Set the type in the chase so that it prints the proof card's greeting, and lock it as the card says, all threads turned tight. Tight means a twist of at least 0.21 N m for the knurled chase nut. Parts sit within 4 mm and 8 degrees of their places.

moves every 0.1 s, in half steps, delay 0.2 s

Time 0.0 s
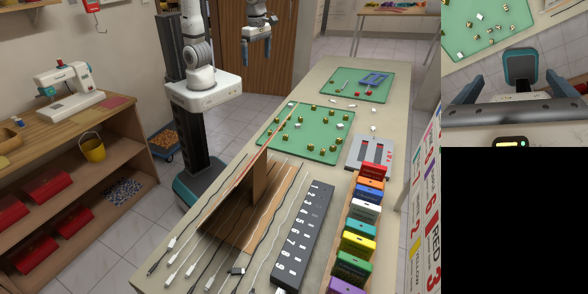C536 R529584499500600501422500437110e466487556

hold
R500490500
R497476499
R494466494493508500500
R491468489482518497500
R490474483469530495500
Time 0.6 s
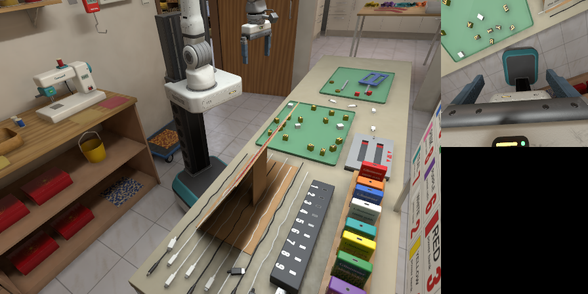C536 R528581499500600500422500437110e466487557

R489482481460540491500
R488490479457544486500
R487494478456542484500
R487494478458540481500
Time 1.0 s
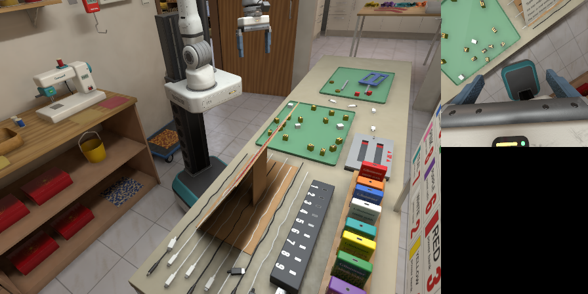C536 R526576495502597477410492458110e459487563

R489494481460536480500
R491496485469528483500
R494496490480518486500
R499498494490510492500
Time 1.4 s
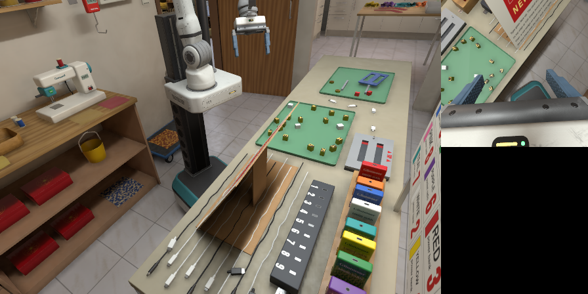C536 R524575491504586450401496486110e450488568

hold
hold
hold
B503500505
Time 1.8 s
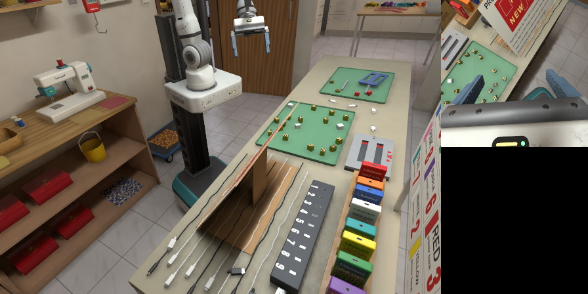C536 R523575490505583444400501492110e448488568

B509500518
B517501538
B525501558
R503500501 B531501575
B535502589
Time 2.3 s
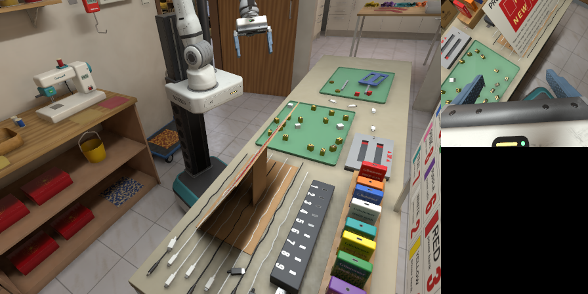C536 R528575490507583444401501489110e451488566

B535502596
B531502595
R498500501 B525502585
B518503565
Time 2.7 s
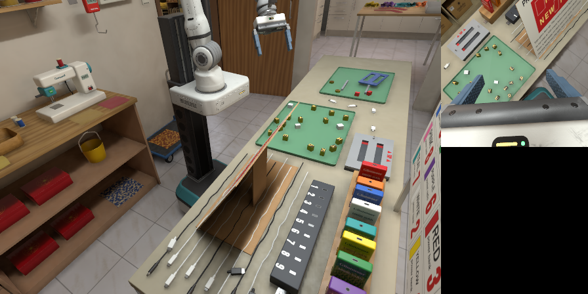C536 R548575492514583446403500475110e461488556

B508504541
R497500499
hold
R497500499
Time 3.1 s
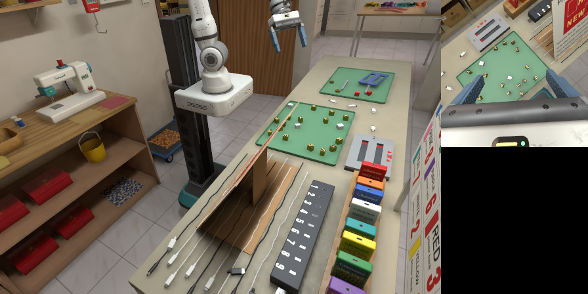C536 R563575498522583448408500461110e467488549

hold
hold
hold
hold
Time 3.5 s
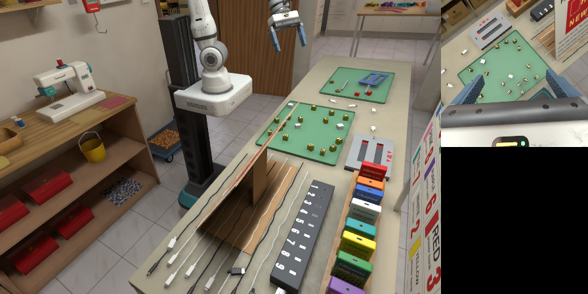C536 R563575500523583449408500460110e466488549

hold
hold
R500498500
R502500508501498502460 B500500500
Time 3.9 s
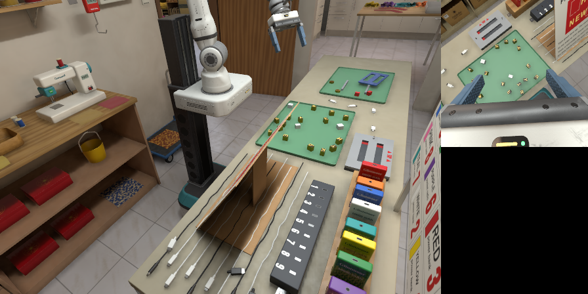C536 R562575500523583449408500460110e466488549

R508502521502496503460
R519508544507492508460
R531516572510488513460
R540532595512484516460
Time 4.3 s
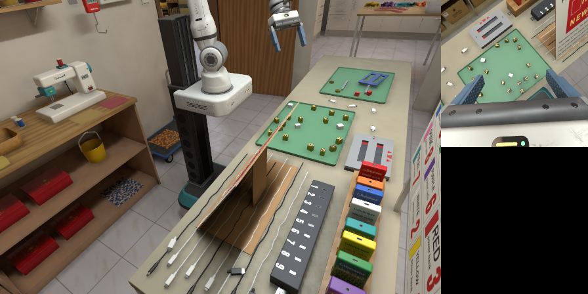C536 R563575501522583450409500459109e467488549

R545554606516480519460
R544576604518478519460
R539596593520476518461
R531612579520476518500
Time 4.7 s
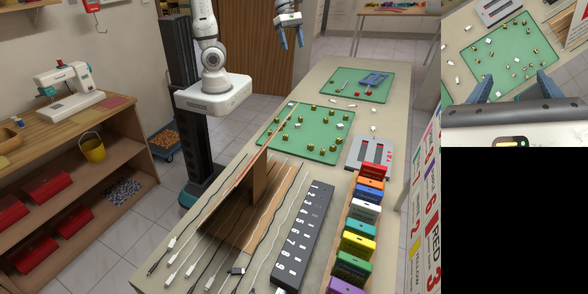C536 R570581519518589458414494449073e476487545

R523622566519476517500
R517630553521476516500
R515634540521474516500
R511636531522474513500
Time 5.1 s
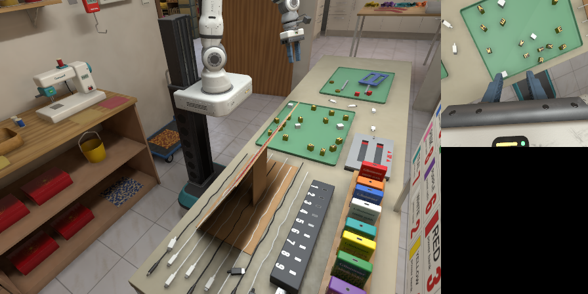C536 R576603536512595472425490435037e498487546

R505636525522474513500
R501630518521476511500
R502620511520478509500
R501596506516482507500
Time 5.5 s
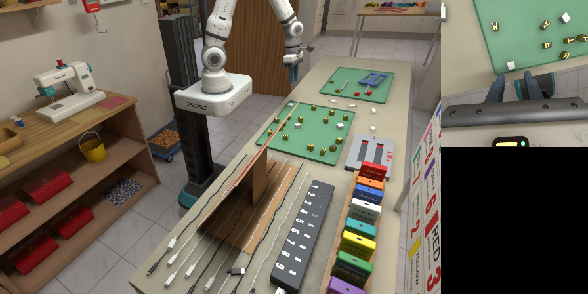C536 R578630543505599488438493422034e523494547

R499566505511488503500
R499534503507494500500
R498514501
hold
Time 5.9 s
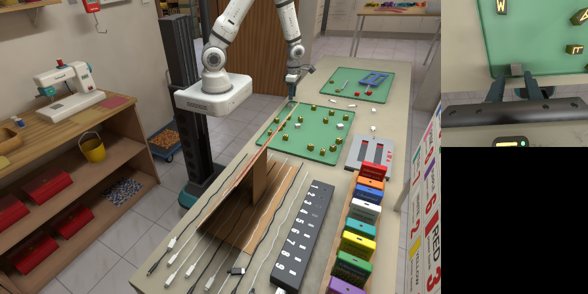C536 R579650545500600499449499414034e543505545

hold
hold
R496506498
R494514494
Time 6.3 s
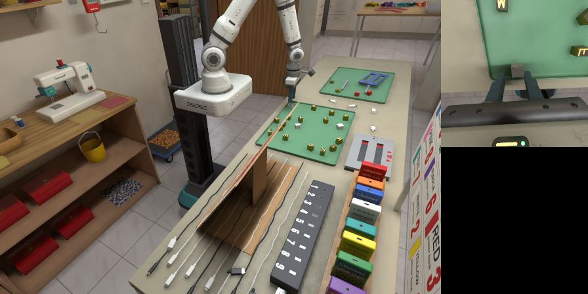C536 R578652545500600500450500414034e544506544

R495522496
R496526498
R497528499
R500526500
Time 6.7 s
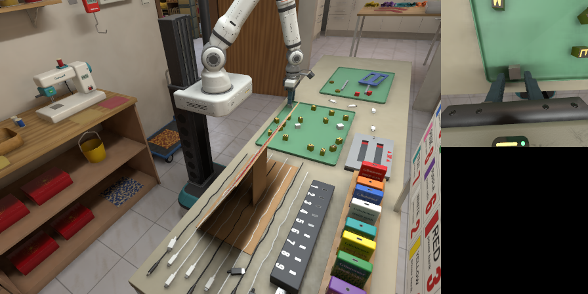C536 R578655544500600500450500413034e546508544

R500516500
R500506500
hold
R500498500500500500482
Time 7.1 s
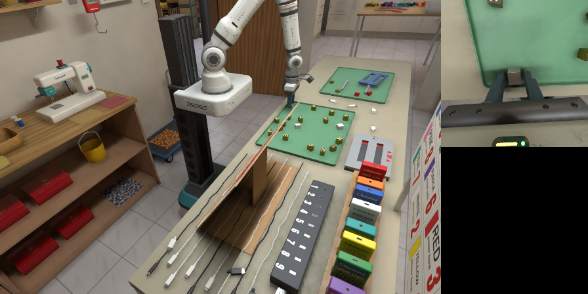C536 R577659544500600500450500414034e551511544

R500500500
hold
hold
hold
hold
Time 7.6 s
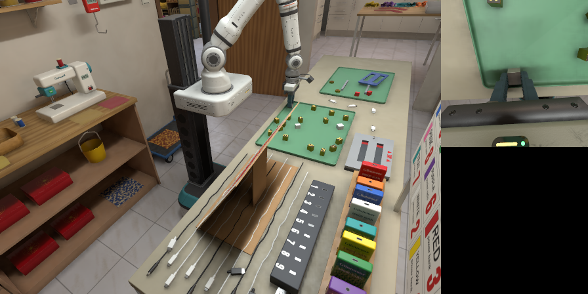C536 R577659544500600500450500414022e551511544

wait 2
R502486499
R503468493500498500500
R510446473500490500500
R518436445498478501500
R534448412498466501500
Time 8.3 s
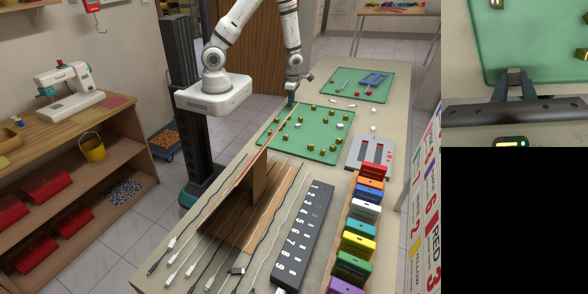C536 R578657544500600500450500413021e548509544

R543472388498460501500
R548492374500456500500
R549498371500456500500
R547500372497456499500
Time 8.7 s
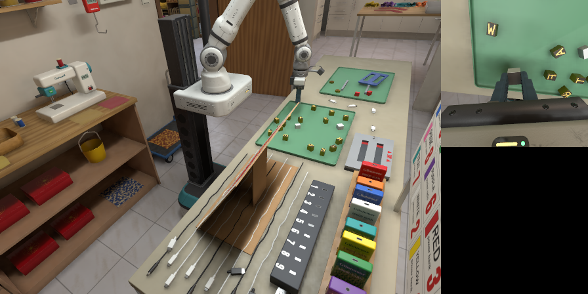C536 R584647528500600500470500405021e542505535

R548500374497456499500
R548500374498454501500
R550500373498454501500
R550502373497454499500
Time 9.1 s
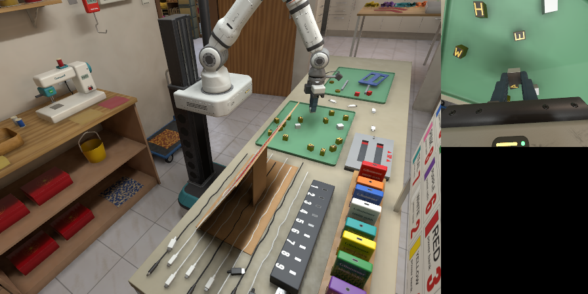C536 R594646502500600501501501400021e545511521

R548500374497456499500
R548500374499456498500
R548500374499456498500
R548500374498456501500
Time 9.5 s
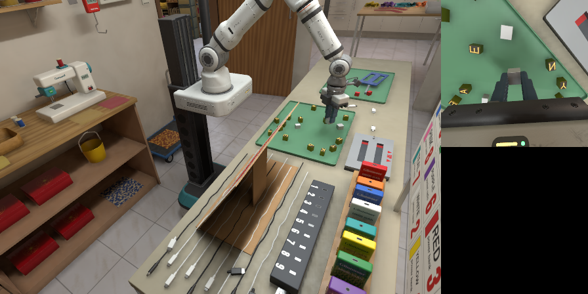C536 R605646476500600500533500405021e549520507

R548500374498454501500
R549500375499454498500
R547502376499456498500
R545502385497460499500
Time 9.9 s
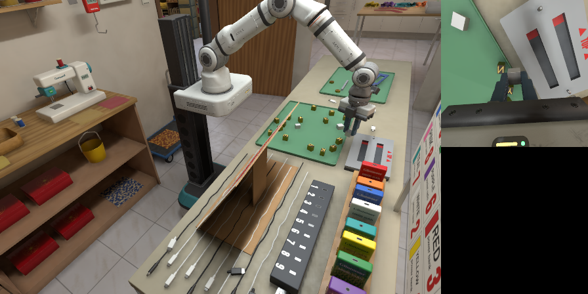C536 R615646450499600501561501421021e553534494

R540506399497464499500
R528510430499474498500
R517512458499484498500
R508506482499492498500
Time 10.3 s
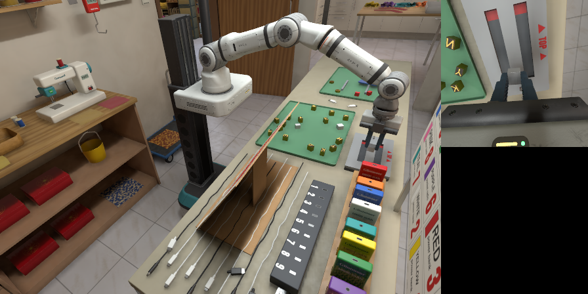C536 R624647426499600500581501442021e557557483

hold
hold
R501500502
hold
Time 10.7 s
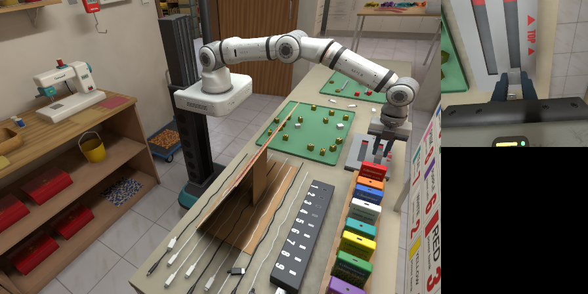C536 R626648421500600500585500448021e558566480

hold
R504510502
R507520503
R505528501
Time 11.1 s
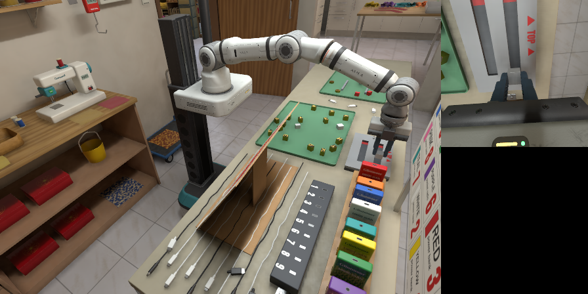C536 R627649421500600500585500448021e558567480

R502522499
R497520499
R499516498
R499516498
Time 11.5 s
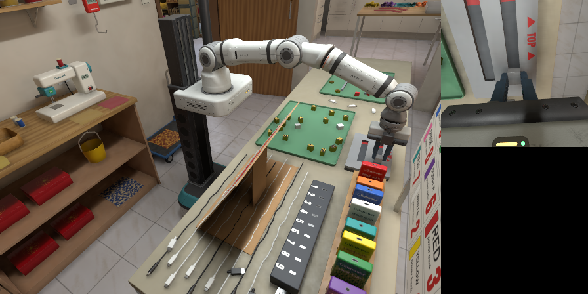C536 R628654421500600500585500448021e559571480

R499514498
R496510498
R498508497
R498504497
